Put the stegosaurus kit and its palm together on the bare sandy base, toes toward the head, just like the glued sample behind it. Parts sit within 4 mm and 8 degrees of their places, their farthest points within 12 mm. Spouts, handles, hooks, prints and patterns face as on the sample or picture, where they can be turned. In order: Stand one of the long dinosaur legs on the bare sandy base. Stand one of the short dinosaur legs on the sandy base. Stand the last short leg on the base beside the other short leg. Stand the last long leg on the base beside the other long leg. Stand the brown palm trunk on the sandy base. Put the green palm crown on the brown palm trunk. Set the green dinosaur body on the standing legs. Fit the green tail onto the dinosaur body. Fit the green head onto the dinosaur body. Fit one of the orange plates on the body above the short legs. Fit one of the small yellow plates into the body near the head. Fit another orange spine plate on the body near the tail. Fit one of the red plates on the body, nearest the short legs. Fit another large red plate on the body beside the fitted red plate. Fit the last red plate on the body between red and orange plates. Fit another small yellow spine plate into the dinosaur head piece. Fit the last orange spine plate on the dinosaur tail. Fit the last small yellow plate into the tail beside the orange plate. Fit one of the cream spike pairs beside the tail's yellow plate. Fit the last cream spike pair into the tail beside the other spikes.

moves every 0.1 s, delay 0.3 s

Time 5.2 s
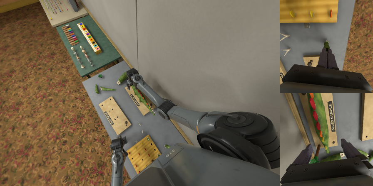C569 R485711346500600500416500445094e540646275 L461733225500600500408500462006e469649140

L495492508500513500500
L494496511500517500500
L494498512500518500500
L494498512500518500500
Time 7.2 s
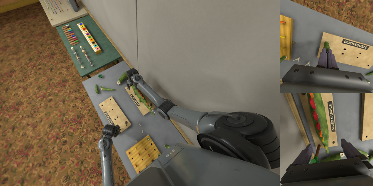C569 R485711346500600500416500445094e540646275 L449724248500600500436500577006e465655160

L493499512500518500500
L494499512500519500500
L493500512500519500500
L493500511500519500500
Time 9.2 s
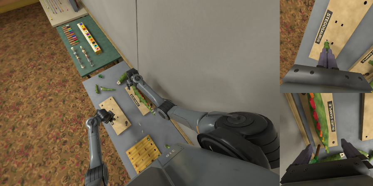C569 R485711346500600500416500445094e540646275 L435725272500600500564500577006e445653192

hold
L500502500
hold
hold
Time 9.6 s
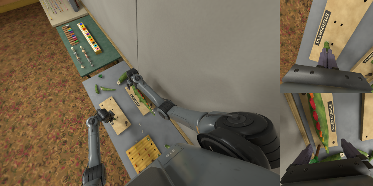C569 R485711346500600500416500445094e540646275 L435727273500600500567500575006e443652193

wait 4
L500501501
L499503501
L499503501
L500503501
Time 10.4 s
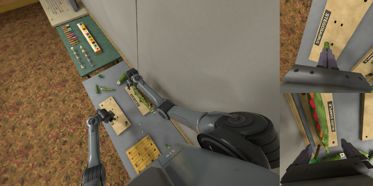C569 R485711346500600500416500445094e540646275 L435727273500600500567500575006e442652193

L500504500
L500504499
L500504499
L501505499
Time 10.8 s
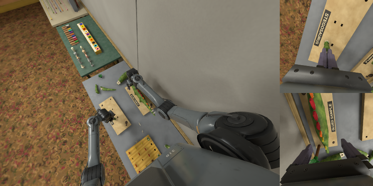C569 R485711346500600500416500445094e540646275 L435729273500600500567500575006e441651193

L501504499499500500500
hold
hold
hold
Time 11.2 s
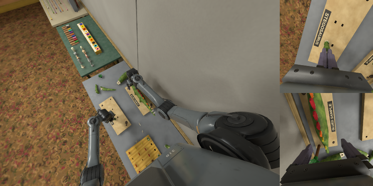C569 R485711346500600500416500445094e540646275 L435730273500600500567500575006e440651193

L501504498
L501505498
L501506498
L501506498
L501506498
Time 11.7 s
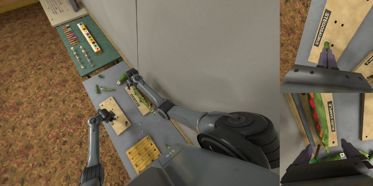C569 R485711346500600500416500445094e540646275 L435731273500600500567500575006e440651193

L501506498
L501506498
L501506497
hold
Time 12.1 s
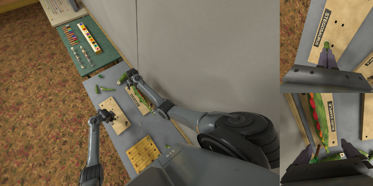C569 R485711346500600500416500445094e540646275 L435732273500600500566500575006e440651193

hold
L501504498
L501503499500500500514
L500501499
L500500500
hold
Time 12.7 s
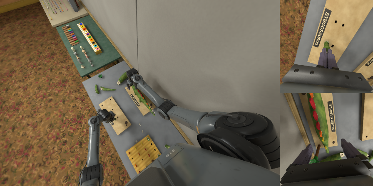C569 R485711346500600500416500445094e540646275 L435732273500600500567500575006e440651193

hold
L500497501
L500493500
L502487499
